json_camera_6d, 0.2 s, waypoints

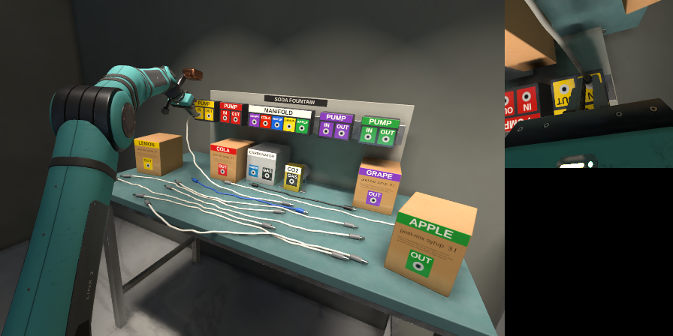R -269 -249 1164, 33 41 85, -88 -19 43, 13. Base. Camera 1198, 6 -95 -31
{"arm": {"position": [-0.269, -0.249, 1.164], "rotation": [-0.341, 0.894, -0.293, -0.880, -0.193, 0.435], "gripper": 0.013}, "base": [0.000, 0.000, 0.000]}

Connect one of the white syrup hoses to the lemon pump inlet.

{"arm": {"position": [-0.264, -0.253, 1.171], "rotation": [-0.336, 0.896, -0.292, -0.884, -0.192, 0.426], "gripper": 0.000}, "base": [0.000, 0.000, 0.000]}
